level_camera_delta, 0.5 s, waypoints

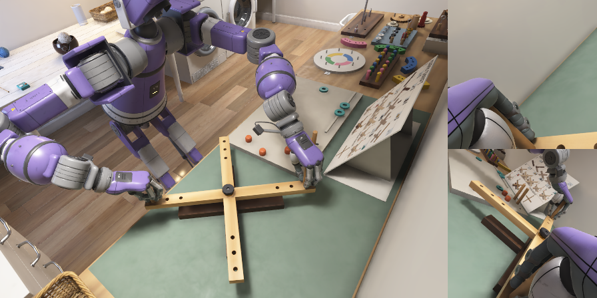R -275 633 474, 19 98 3, 96 -19 21, 10, tips 16 34 125, 24 59 125, 7 61 126, -10 41 61. L 166 635 499, 10 98 -16, -53 19 83, 10, tips 14 -33 123, 24 -57 126, 6 -58 126, -10 -41 60. Base. Camera 736, -7 70 71, 99 10 0

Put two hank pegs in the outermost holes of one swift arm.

R500500500500500500520t499490500i500511500m500510500r500499504 L500500500500500500522t501509500i500487499m500488499r500501504 B500500500
